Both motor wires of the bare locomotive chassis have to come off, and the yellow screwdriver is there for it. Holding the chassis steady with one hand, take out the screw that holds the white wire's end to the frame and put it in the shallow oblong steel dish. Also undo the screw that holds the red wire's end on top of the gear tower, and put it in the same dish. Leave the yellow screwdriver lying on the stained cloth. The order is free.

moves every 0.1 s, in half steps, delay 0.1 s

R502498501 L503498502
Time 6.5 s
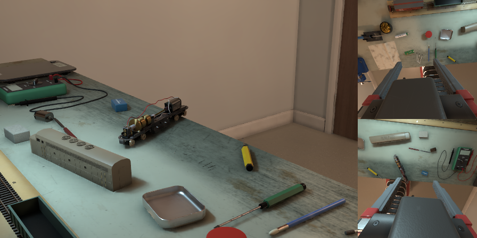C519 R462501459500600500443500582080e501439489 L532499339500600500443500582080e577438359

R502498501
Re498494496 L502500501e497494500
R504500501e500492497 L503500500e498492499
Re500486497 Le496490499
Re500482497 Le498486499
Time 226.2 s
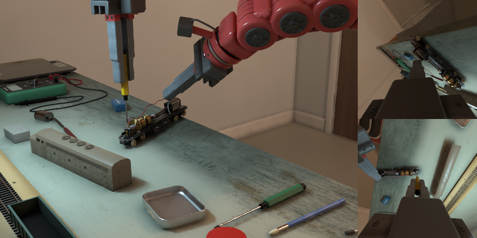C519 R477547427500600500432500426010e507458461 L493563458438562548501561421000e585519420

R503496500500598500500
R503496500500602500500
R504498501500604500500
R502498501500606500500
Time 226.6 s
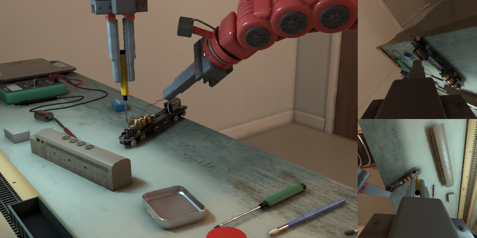C519 R477547427500600500404500472010e507458461 L493563458438562548501561421000e585520420

R502498501500606500500
R503498500500606500500
R503496500500604500500
R503496500500604500500
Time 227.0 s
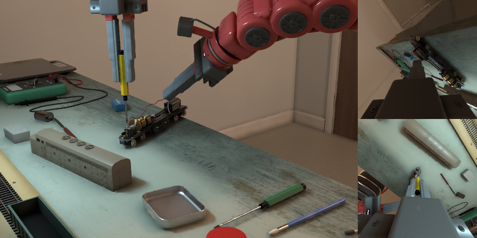C519 R477547427500600500405500531010e507458461 L493563458438562548501561421000e585520420

R500496500500602500500
R500498500500600500500
R500496500500596500500e498506499 Le497500500
R500496500500592500500
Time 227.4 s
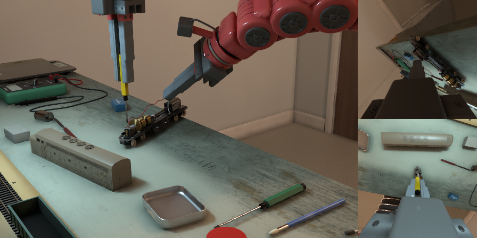C519 R477547427500600500437500578010e507457461 L493563458438562548501561421000e585520420

R500496500500588500500
R503498502500584500500
R504498501500580500500
R504498501500574500500
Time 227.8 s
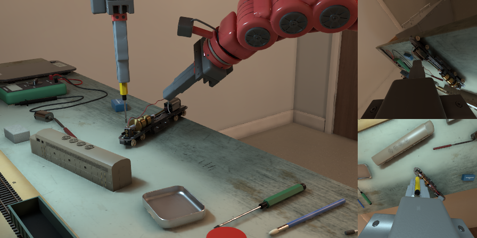C519 R477547427500600500483500599010e507458461 L493563458438562548501561421000e585520420

R503498500500568500500
R500498500500560500500
R500496500500552500500
R500496500500544500500e501506498 Le497500500
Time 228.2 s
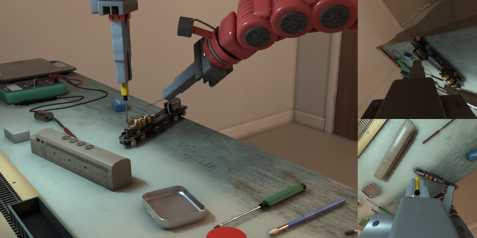C519 R477547427501600500523500597010e507457461 L493563458438562548501561421000e585520420

R503496500500538503500
R504498501500530503500
R503498502500522500500
R503498500500514500500
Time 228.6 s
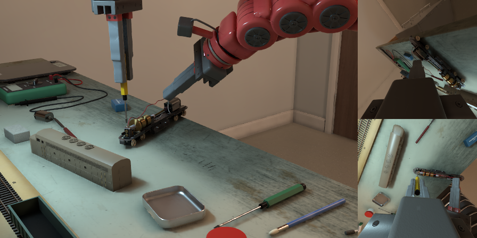C519 R477547427500600500544500590010e507457461 L493563458438562548501561421000e585520420

hold
hold
hold
hold
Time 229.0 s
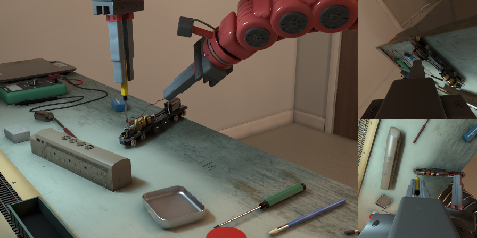C519 R477547427500600500550500587010e507457461 L493563458438562548501561421000e585520420

R502500501
R502502501
R501504498
R501502498
hold
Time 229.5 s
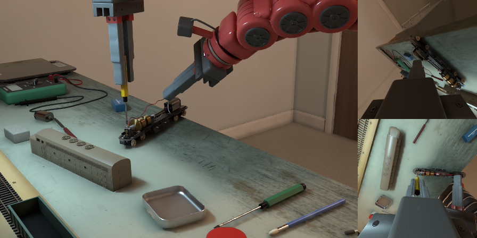C519 R477548427500600500550500587010e507458461 L493563458438562548501561421000e585520420

R502500501
hold
R502500501
R503500500
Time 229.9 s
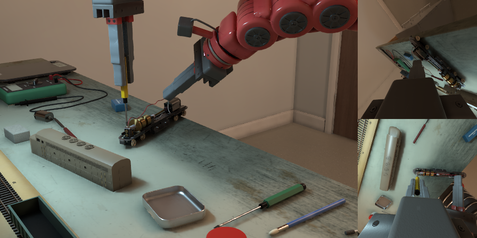C519 R477548427500600500550500587010e507458461 L493563458438562548501561421000e585520420

hold
hold
hold
hold
R503500500500470500500
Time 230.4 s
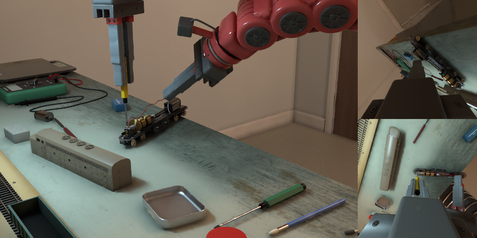C519 R477548427500600500550500587010e507458461 L493563458438562548501561421000e585520420

R503500500500440500500
R503500500500414500500
R502500501498406499500
R503500500500402500500
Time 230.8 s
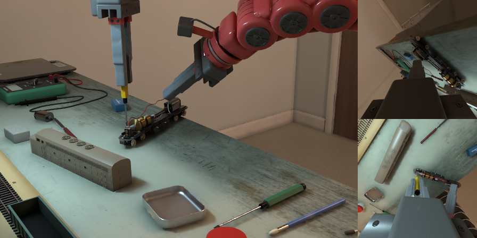C519 R477548427500600500520500598010e507458461 L493563458438562548501561421000e585520420

R502500501500402500500
R502500501500402500500
R502500501500402500500
R502500501500402500500
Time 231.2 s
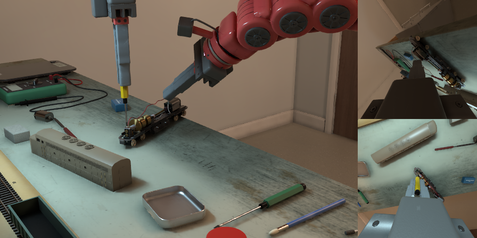C519 R477548427500600500466500594010e507459461 L493563458438562548501561421000e585520420

R504500501502408501500
R503500502502434501500
hold
R500500503500486500500
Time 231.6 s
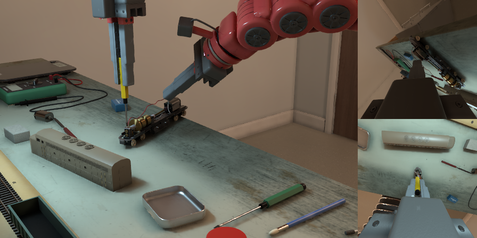C519 R477548427500600500427500569010e507459461 L493563458438562548501561421000e585520420

hold
hold
R503500502
hold
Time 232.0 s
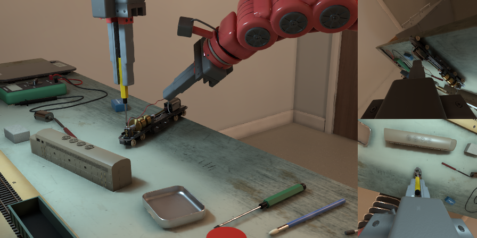C519 R477548427500600500425500566010e507459461 L493563458438562548501561421000e585520420

hold
hold
hold
R502494501
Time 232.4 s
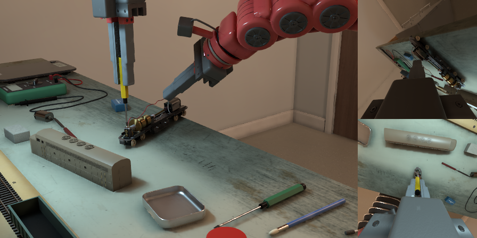C519 R477548427500600499425500566010e507459461 L493563458438562548501561421000e585520420

R502490501
R503488500
hold
hold
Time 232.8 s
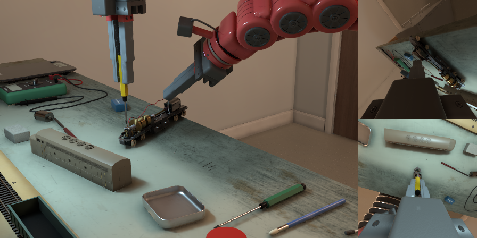C519 R477547427500600500425500566010e507458461 L493563458438562548501561421000e585520420

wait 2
R502498501500502500500
R502498501500512500500
R502498501500530500500
R503498500500552500500
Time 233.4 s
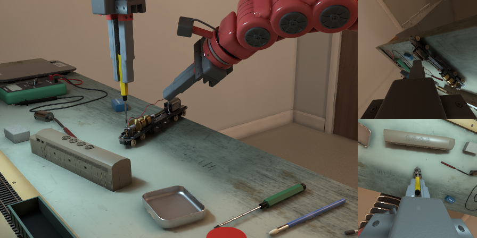C519 R477547427500600500427500569010e507458461 L493563458438562548501561421000e585520420

R503496500500566500500
R503496500500572500500
R502496501500564500500
R502498501500546500500
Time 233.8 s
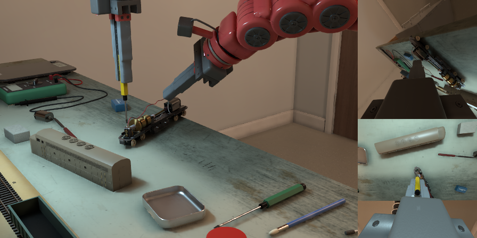C519 R477547427500600500456500590010e507458461 L493563458438562548501561421000e585520420

R502496501500526500500
hold
hold
hold
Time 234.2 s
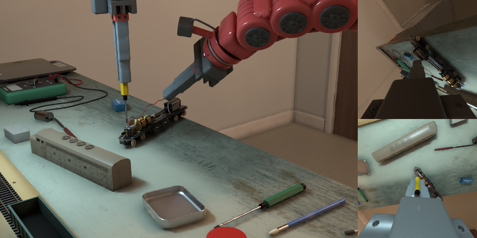C519 R477547427500600500470500596010e507457461 L493563458438562548501561421000e585520420

hold
R501502498
R501504498
R503504500
R502502501
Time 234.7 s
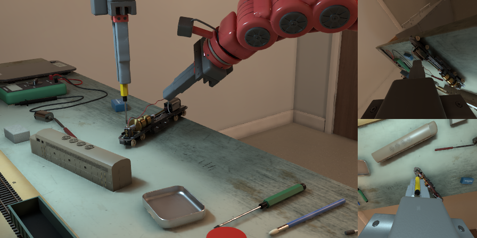C519 R477548427500600500470500596010e507458461 L493563458438562548501561421000e585520420

R502502501
hold
hold
hold
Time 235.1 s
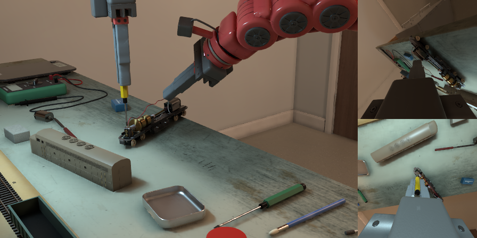C519 R477548427500600500470500596010e507458461 L493563458438562548501561421000e585520420

R503500500
hold
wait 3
R503500500500468500500
R503500500500436500500
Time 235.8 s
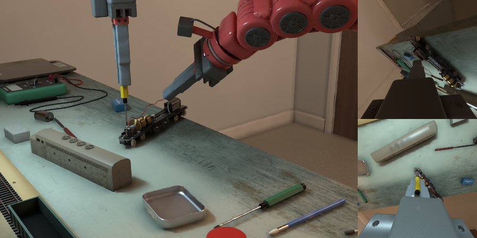C519 R477548427500600500470500596010e507458461 L493563458438562548501561421000e585520420

R503500500500412500500
R503500500500402500500
R503500500500398500500
R503500500500396500500
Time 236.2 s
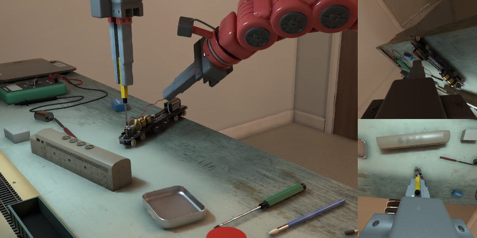C519 R477548427500600500436500576010e507458461 L493563458438562548501561421000e585520420

R503500500500396500500
R503500500500398500500
R502500501500398500500
R502500501500404500500
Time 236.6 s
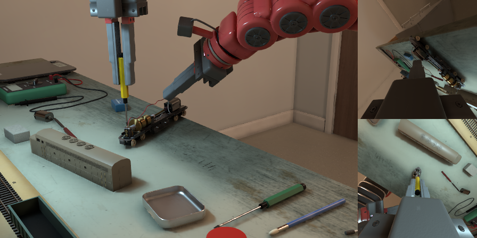C519 R477548427500600500404500528010e507459460 L493563458438562548501561421000e585520420

R502500501500430500500
hold
R503500500500484500500
hold
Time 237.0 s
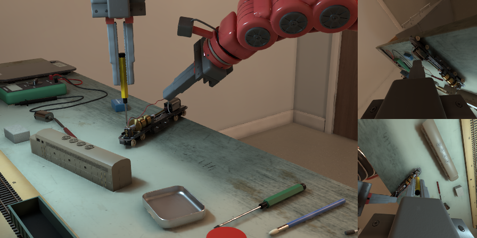C519 R477548427500600500401500485010e507459460 L493563458438562548501561421000e585520420

hold
hold
R502500501498470499500
R502500501498438499500
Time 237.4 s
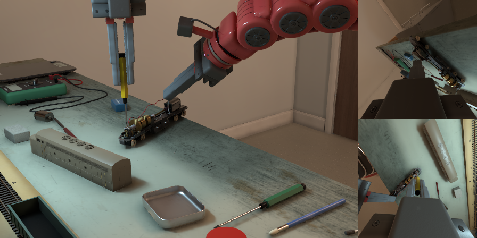C519 R477548427500600501401500483010e507459460 L493563458438562548501561421000e585520420

R503500502498412499500
R504500501500402500500
R503500502500398500500
R503500502500398500500
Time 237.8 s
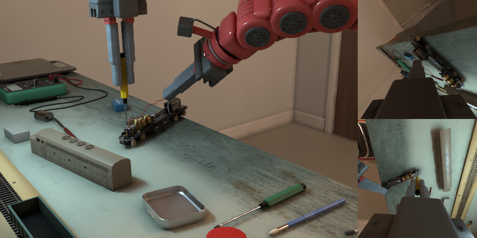C519 R477548427500600500416500446010e507459461 L493563458438562548501561421000e585520420

R503500502500398500500
R502500501500398500500
R502500501500398500500
R502500501500404500500
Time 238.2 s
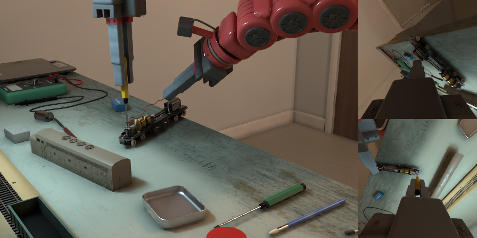C519 R477548427500600500459500409010e507459461 L493563458438562548501561421000e585520420

R502500501500430500500
hold
hold
hold
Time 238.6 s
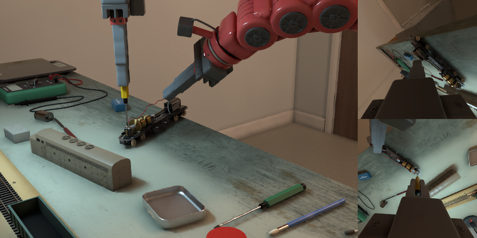C519 R477548427501600500502500400010e507459461 L493563458438562548501561421000e585520420

hold
R503500502502500501500
hold
R503498502
